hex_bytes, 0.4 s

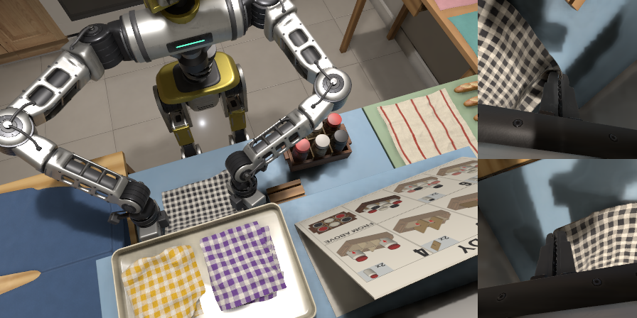R -255 902 131, 11 93 -36, -27 37 89, 2. L -3 900 204, 10 93 -36, 64 -34 -69, 2. Base. Camera 1849, -4 92 39, 100 4 0

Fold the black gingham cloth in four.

7FA80A7DA800800800FFC8097EB7D2800800800FAB800800800
